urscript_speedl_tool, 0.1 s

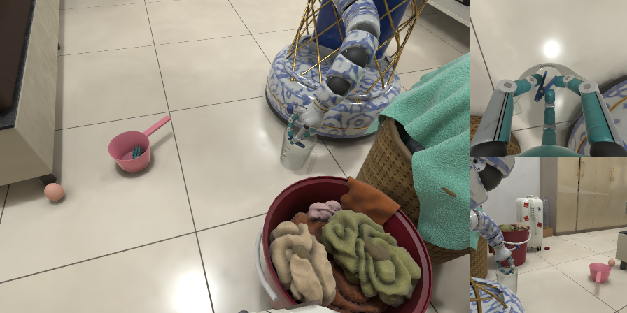R 239 710 674, -34 94 -2, 37 15 92, 20, tips 0 -20 147, 14 10 145, -14 10 145. Camera 851, 3 77 63, 100 -4 0

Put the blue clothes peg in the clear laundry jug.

speedl(in_tool([0.000, 0.000, 0.004, 0.00, 0.00, 0.00]), a=5)
rq_move(246)
set_thumb([0.000, 0.000, 0.000])
set_index([0.000, 0.000, 0.000])
set_middle([0.000, 0.000, 0.000])
